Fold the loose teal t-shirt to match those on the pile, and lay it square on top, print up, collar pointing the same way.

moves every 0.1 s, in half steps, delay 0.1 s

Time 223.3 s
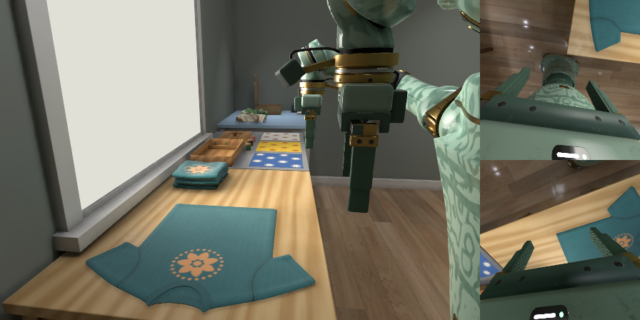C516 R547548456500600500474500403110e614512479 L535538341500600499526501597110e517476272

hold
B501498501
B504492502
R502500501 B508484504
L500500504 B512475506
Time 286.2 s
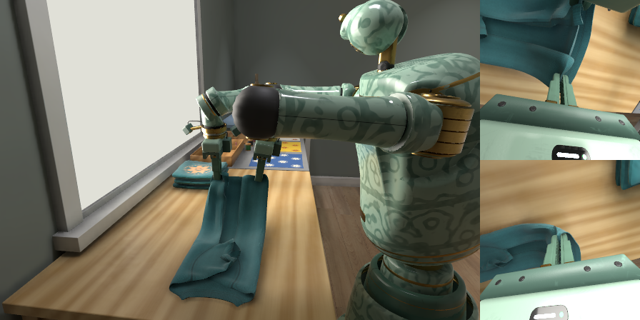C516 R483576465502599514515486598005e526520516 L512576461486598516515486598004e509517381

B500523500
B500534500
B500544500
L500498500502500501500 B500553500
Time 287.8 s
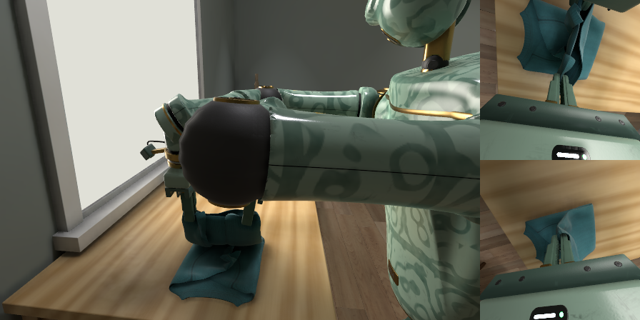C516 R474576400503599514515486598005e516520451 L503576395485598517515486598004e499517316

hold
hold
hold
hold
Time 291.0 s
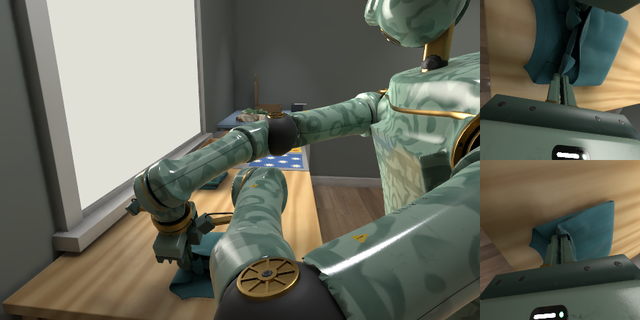C516 R472596388506592539514461591005e520533418 L502596384489591540514461591004e507541290

R500512493497502501500 L500512493499500502500
R499512490495502501500 L501512491497500501500
R500508493495500501503 L501508491496500500510
R500504493495500501500 L498504492495500501504
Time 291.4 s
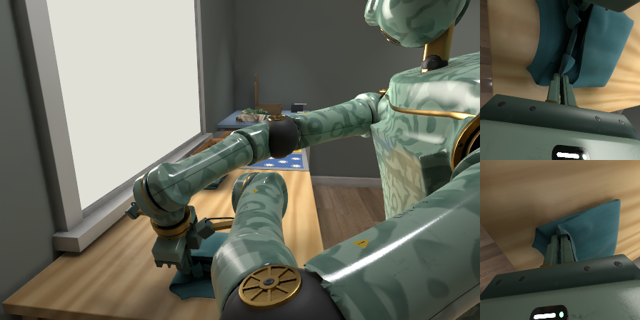C516 R472598387506593536515463592005e521534417 L502598383489591539514463592007e508542290

R499502490495500501512 L498502492495500501504
R500500488495500501500 L499500490495500501500
R499498490495500501508 L500498488495500501508
R499498490493500500500 L500498488493500500500
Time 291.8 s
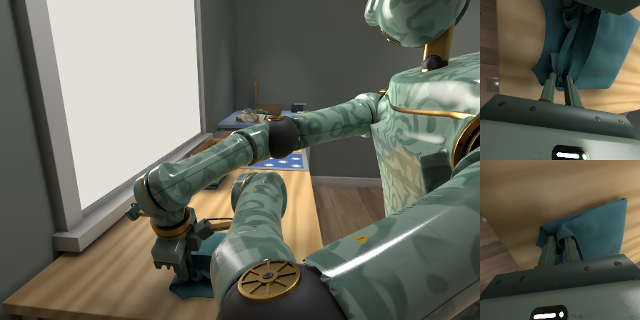C516 R472599385505594533515467593026e521535417 L501599381488593535515466593026e507541290

R498498487493500500500 L500498488492500502500
R499496486492500502500 L498496487492500502500
R499492483489500503504 L498494485489500503504
R497488486487500502500 L498490485487498502500
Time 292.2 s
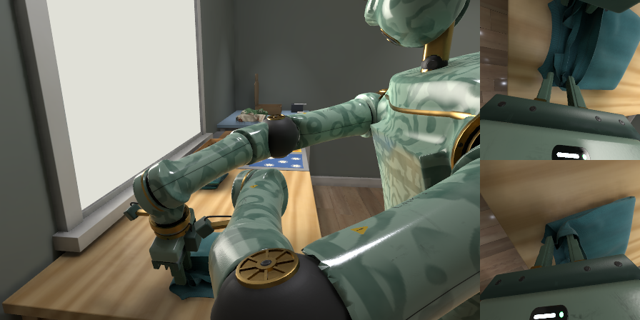C516 R472598382504596527515472595030e521534417 L501598378487595530515472595030e507539290

R498486487487500502500 L498486487487500502500
R500484496489500503500 L501482494489500503500
R502480501489500503503 L503480502489500503503
R503476511490500501500 L504478509490500501500
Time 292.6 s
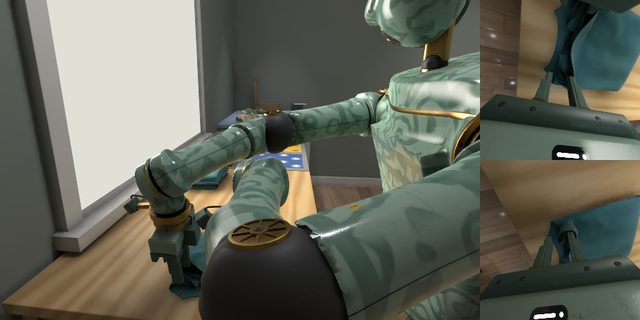C516 R471595380503598519516481597033e519533422 L500595376485596522515480597033e505535292

R504474516492500502500 L504474516490500501500
R505470522492500502500e491476553 L505470522492500502500
R507466527492500502503 L508466529492500502503
R509464536493500500500 L510464534493500500500
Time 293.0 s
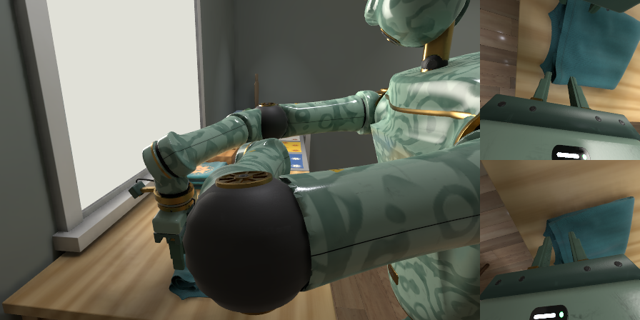C516 R472590384501599512516487598036e517529432 L501590379484598515515487598036e502528299

R508466537493500500500 L509466536493500500500
R506478525 L506478525
R502490508 L504490509
hold
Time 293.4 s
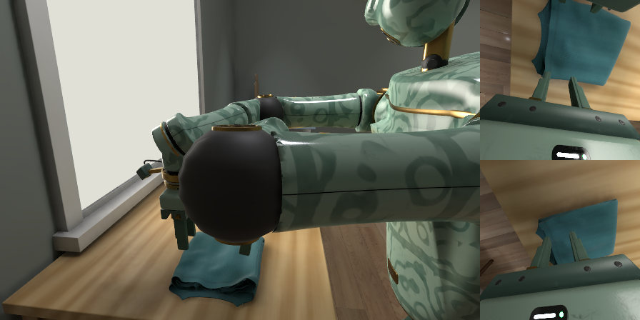C516 R473584390501600508516492598036e516525444 L502584386484598511515491598036e500522309

R501498498
R502498504 L501500503
R503502514499500502500 L504502512499500502500
R504504524498500503503 L506504525496500502503
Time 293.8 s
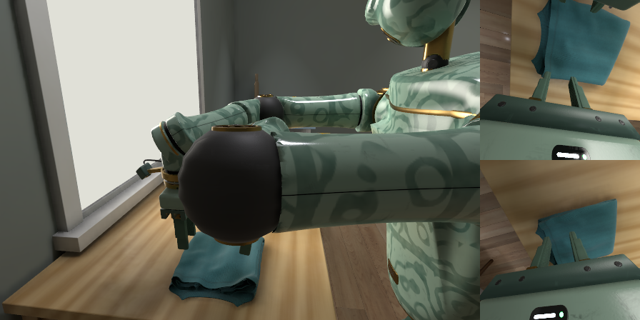C516 R473584390501600509516491598036e516525444 L502584386484598511515491598036e500522309

R506506536494500506500 L508506537495500504500
R508508545493500508503 L510506546494500506503
R510510553493500508500 L511508551493500508500
R511510558495500509500 L512510557493500508500
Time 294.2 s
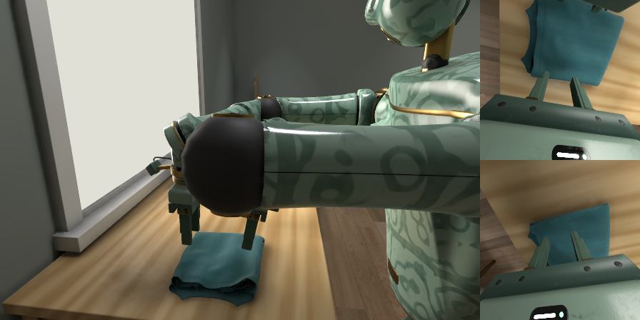C516 R474586398496600505516496599042e517527454 L503586394481598507515495599042e499521319

R512510561492500509500 L515510560493500508500e506502583
R511510563491500511505 L515510563493500508505e510504583
R511510563492500509500 L514510562490500508500e516502582
R510510560494500510500 L513510559490500508500
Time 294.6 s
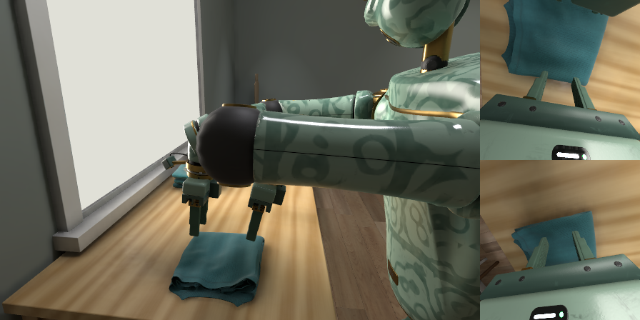C516 R476588412489599499516503599047e521530471 L506588407476597501515502599047e499520336

R510508553495500509500 L513508552493500508500
R510510548493500508503 L511508547496502507503
R508508540494500506500 L509506538497502505500
R505506531497500505500 L507504530498500503500
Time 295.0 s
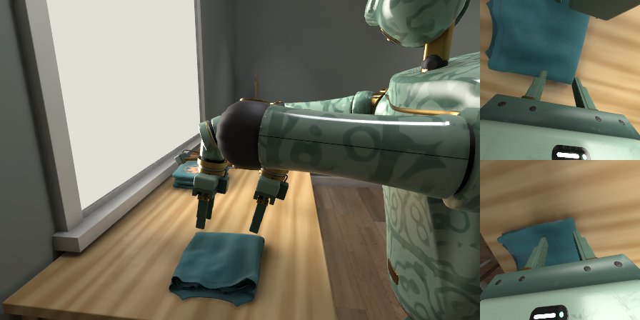C516 R477590423483598494516509598050e529533484 L508590418471596496516509598050e504520351

R501500517 L504502516499500502500
hold
hold
hold
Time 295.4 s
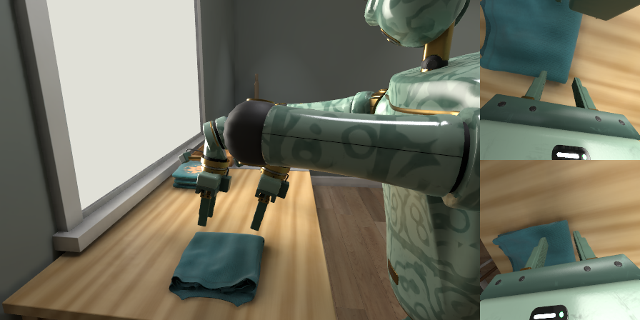C516 R477591426481598493515510598050e532535488 L508591421470595495516510598050e506521356

hold
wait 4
R503508499 L501508498
R503516499 L501516498
R502526501 L502524501499500502500
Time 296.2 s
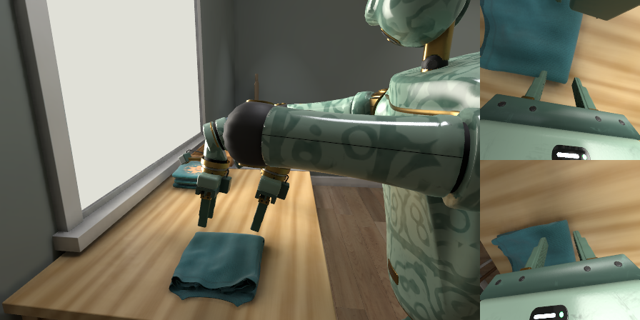C516 R478592426482598493516510598050e532535488 L508592421470595495516510598050e506521356

R500530500 L501528503
R502532501 L502532501
R502532501e503512499 L502532501
R500526500 L502526501
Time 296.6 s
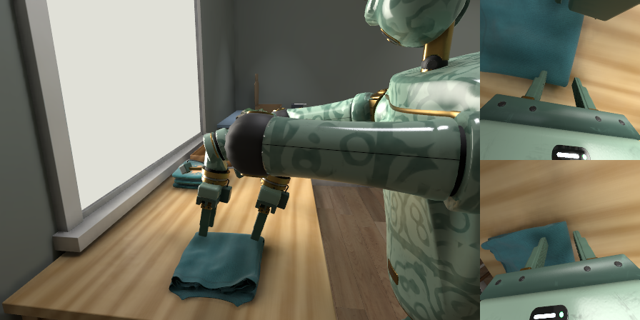C516 R478599426482598493516510598050e532539488 L508599421469595495516511598050e506525357

R501520498497500501500 L502520501500500500500
hold
hold
hold
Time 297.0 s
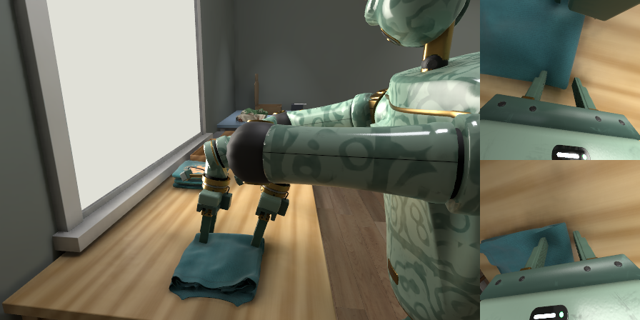C516 R478602426482598492516511598050e533541488 L508602421469595494515511598050e507528358

L501500498
R500500500
R500502500 L500502500
R500504500 L498504499
R501506498 L498506499
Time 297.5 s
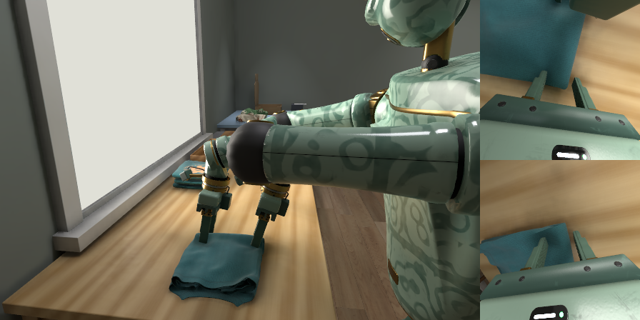C516 R478602426481598492516511598050e533541488 L508602421469595495515511598050e507528358

R501506498500500500495 L498506499500500500495
R499506497 L499504497
R499506495500500500492 L499504495500500500495
R500504493 L499504495
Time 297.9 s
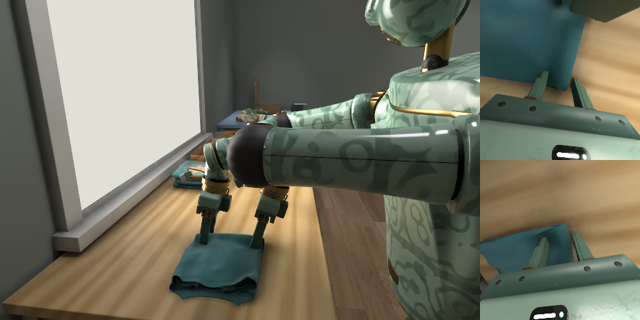C516 R477604426481598492515511598045e533542487 L508604421469595494516511598045e507529358

R499504495502500501493 L499504495500500500492
R499504495 L499504495
R499504495500500500495 L499504495500500500496
R499504495 L498504492
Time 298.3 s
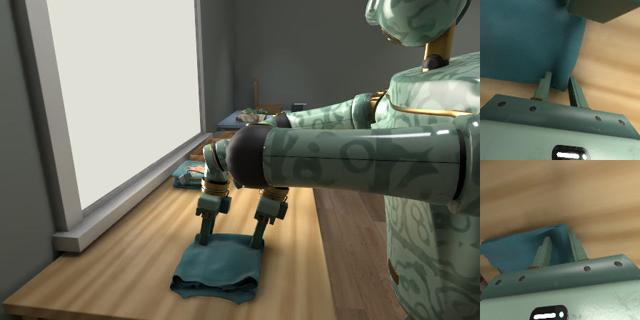C516 R477604424481598492515511598034e532542486 L507604420469595494515511598033e506529357

R499506495501500498493 L498504492500500500494
R500504493 L498504492
R499506495500500500495 L499506495500500500494
R499506495 L497506493
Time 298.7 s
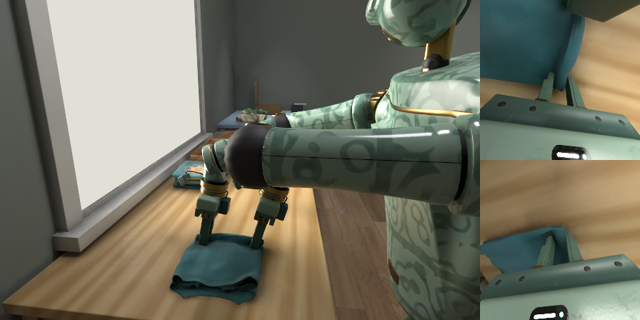C516 R477604423482598492515511598023e531542485 L507604418469595494516511598024e506529356

R499506495500500500494 L500506493501500498495
R500506493 L498506492
R500506493503500499494 L500506493500500500494
R500506493 L500504493
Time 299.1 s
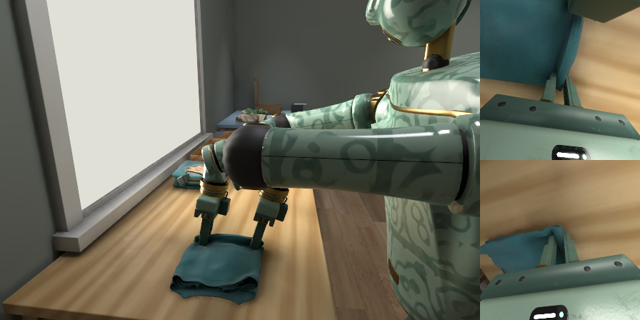C516 R477604422481598492515511598016e531542484 L507604417469595495516511598015e505529354

R499506495500500500494 L498506492500500500494
L499506495500498500494
R499504497
L499506497
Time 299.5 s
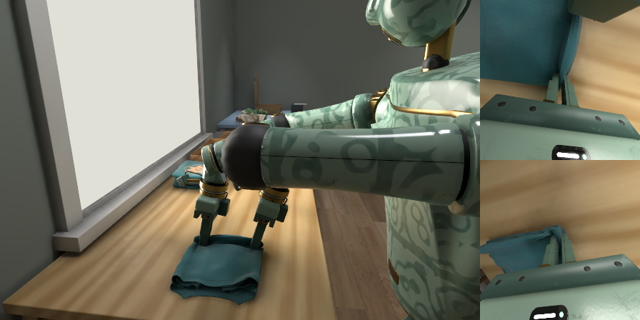C516 R477604421481598492515511598008e530542484 L507604416469595494515511598008e505529354

R501506498
hold
hold
hold
R499500497 L499500497501500498500
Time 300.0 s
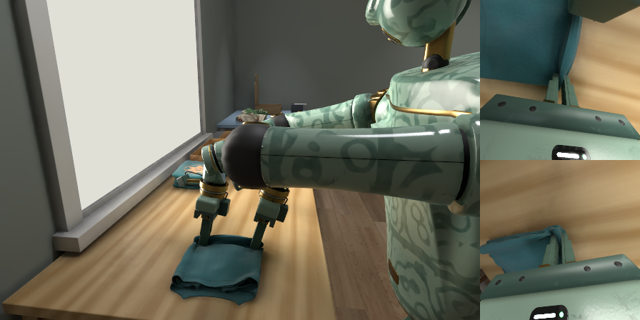C516 R477604421481598492515511598008e530542484 L507604416469595494515511598008e505528354

R500492496503500499500 L499494495
R499486495 L499486495503500499500
R499478495503500499500 L499480495
R500474496503500499500 L500476496503502499500
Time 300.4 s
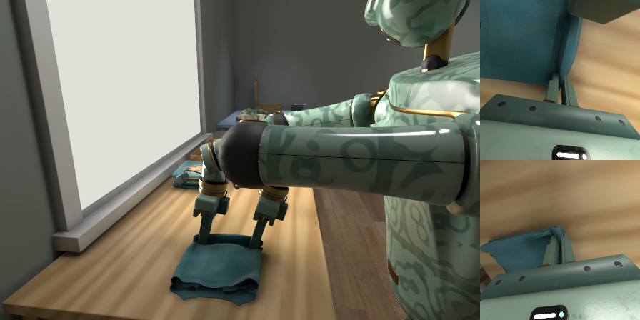C516 R476602420481598493515510598008e529541483 L507602415469595496515509598008e504527352

R500472496503500502500 L500474496503502499500
R500470496503500502500 L500470496504500500500
R499466497504500500500 L500466496
R499462497504500500500 L501462498504500500500
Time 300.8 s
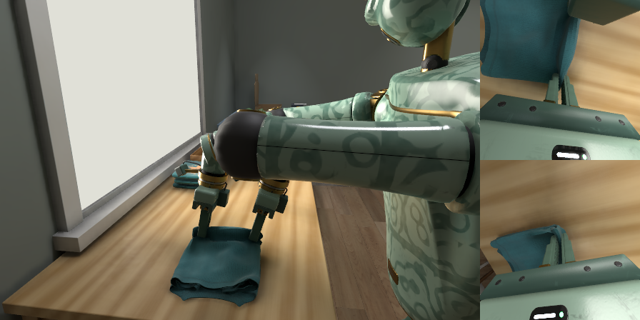C516 R476596419481598496515507599008e528537482 L506596414469595498516507599008e503524350

R498458499506500501500 L500460500504500500500
R500454500506500501500 L500456500504500500500
R500450500506500501500 L499450502506500501500
R499444502507500500500 L499446502507500500500
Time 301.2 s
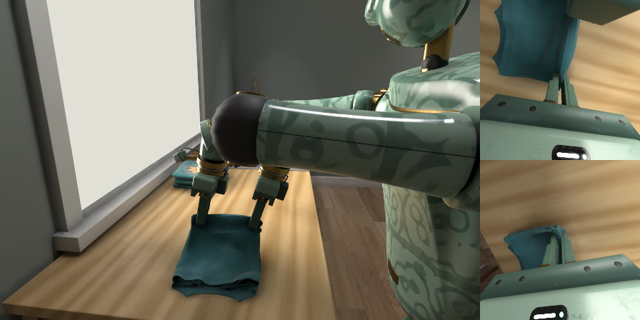C516 R476587419480598500515503599008e527531481 L506587415469595501516504599008e503518347

R496442502509500501500 L496442502507498500500
R493440503508500502500 L496440502508498502500
R493436503508500502500 L495438504508500502500e500470484
R493436503508500502500 L493436503508500502500e500474481
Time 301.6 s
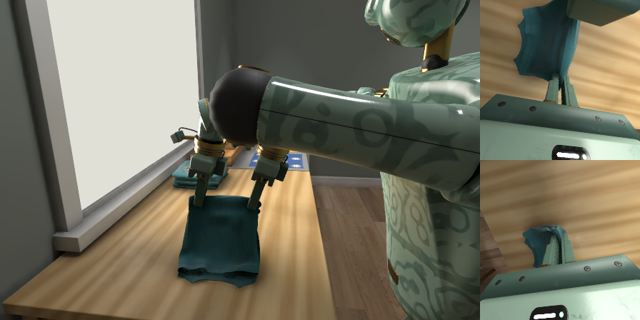C516 R475575420479598505515498599008e525523479 L505575415468594507515498599008e503510344

R492438505511500502500 L491438504510500503500
R491440506511500502500 L492440505510500503500
R491444506510500503500 L492444505508500502500
R489448507510500503500 L490448508508500502500
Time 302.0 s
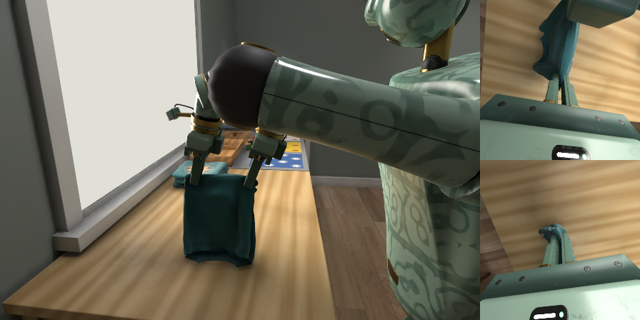C516 R473562421477597512515492599008e525513477 L503562416466593513515492598008e503505340

R488452512508502502500 L487452513510502503500
R485456521508502502500 L485458521510502503500
R480458532510502503500 L481458531510502503500
R477462545510502503500 L478462540508502502500
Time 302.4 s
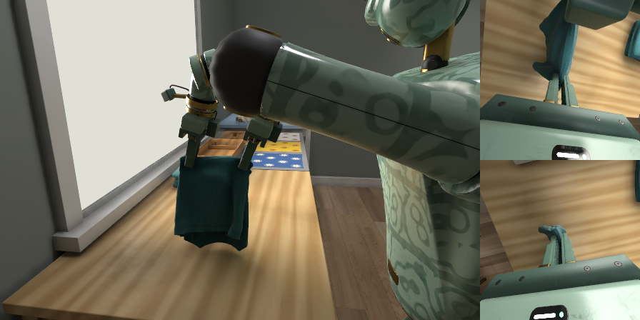C516 R470552424475595518516486598008e525506474 L500552420464591519516486598008e504501339

R476464551510502503500 L475464548508502502500
R475466557509502505500 L474468554510502503500
R474468559509502505500 L473468556510502503500
R473470563509502505500 L472472558508502502500
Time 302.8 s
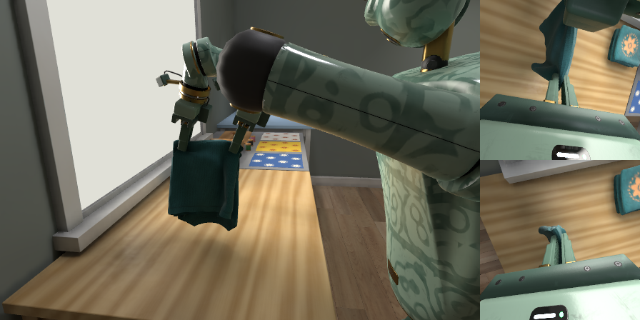C516 R464545435473593524518480596008e527503476 L494545430463589525518481596008e505500344

R473474561508502502500 L474474559508504502500
R475476560508502502500 L473478556509502505500
R475478557507502504500 L475480553509502505500
R478480552507502504500 L477482549508502502500
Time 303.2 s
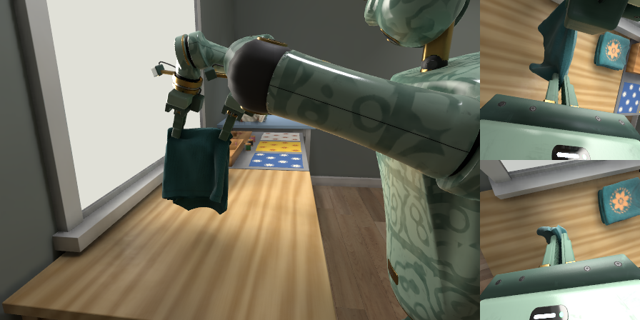C516 R458540448472591529519476595008e528503478 L488540442462587529520477595008e508502353

R481484547505502503500 L479484546506502501500
R482488541505502503500 L482488541505502503500
R485490536505502503500 L488490532505502503500
R492492521 L494494517
